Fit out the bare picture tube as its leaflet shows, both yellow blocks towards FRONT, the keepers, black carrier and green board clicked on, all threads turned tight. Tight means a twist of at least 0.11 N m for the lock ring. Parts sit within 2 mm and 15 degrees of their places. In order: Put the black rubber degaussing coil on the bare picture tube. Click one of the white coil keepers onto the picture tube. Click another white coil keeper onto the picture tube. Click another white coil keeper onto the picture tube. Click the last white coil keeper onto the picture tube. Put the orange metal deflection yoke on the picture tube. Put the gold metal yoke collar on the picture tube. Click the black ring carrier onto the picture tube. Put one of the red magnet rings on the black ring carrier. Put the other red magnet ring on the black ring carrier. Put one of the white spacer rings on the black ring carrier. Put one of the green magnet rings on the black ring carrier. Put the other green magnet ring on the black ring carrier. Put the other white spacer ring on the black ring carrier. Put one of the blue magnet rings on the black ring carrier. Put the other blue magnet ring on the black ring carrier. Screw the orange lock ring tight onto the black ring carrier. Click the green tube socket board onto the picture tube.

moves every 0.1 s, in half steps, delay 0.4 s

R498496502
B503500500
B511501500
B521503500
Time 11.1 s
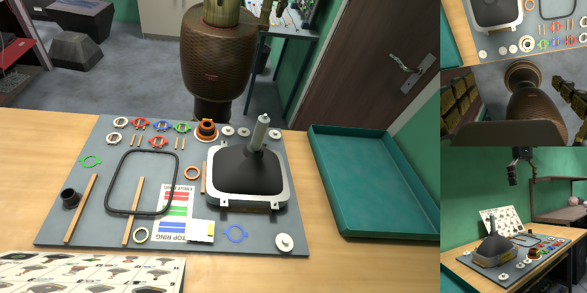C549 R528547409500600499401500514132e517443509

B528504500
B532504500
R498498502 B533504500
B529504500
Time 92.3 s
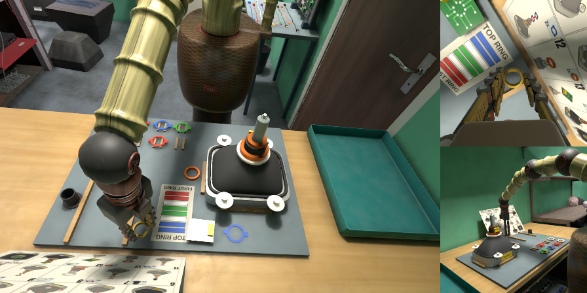C549 R471635309500600500449500414036e492518404

R560414541
R565418544
R565418546
R567420548
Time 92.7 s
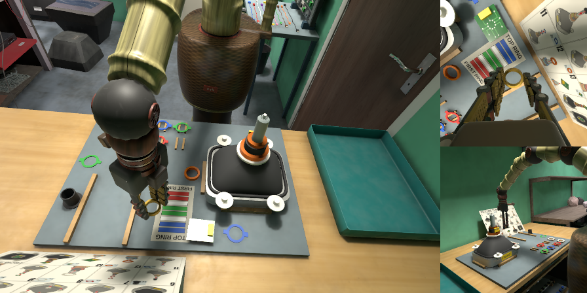C549 R481616316499600499449499414036e499498412

R569424548
R571428550
R571430550
R573432552
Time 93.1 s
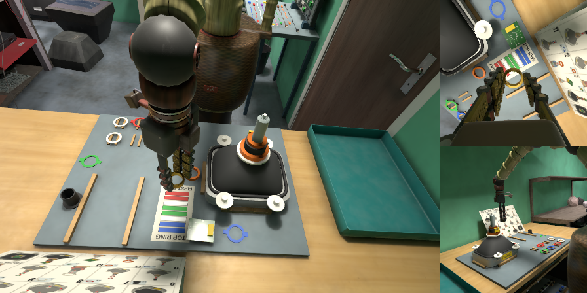C549 R495599325499600499449499414036e506482422

R577436552
R577440554
R579444555
R577454554
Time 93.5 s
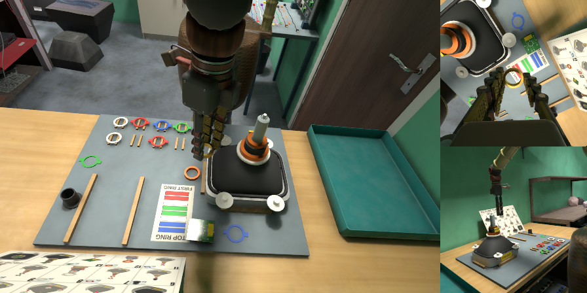C549 R510584335499600500449499414036e514470434

R573468550
R558488541
R544506531
R525518519
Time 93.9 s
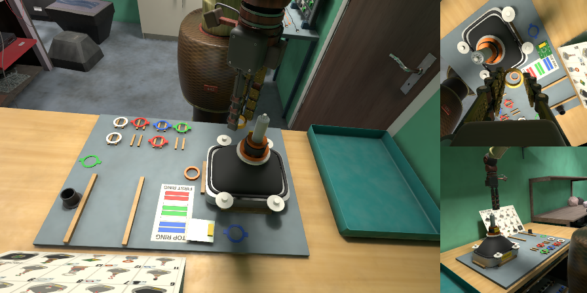C549 R527572346500600499449499414036e520461445

R511520511
R502510506
hold
hold
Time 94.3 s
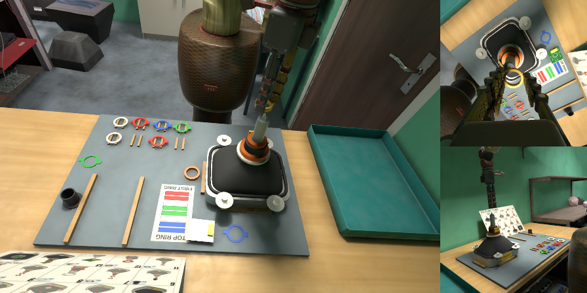C549 R539571354500600500449500414036e524459449

hold
hold
hold
R496498500
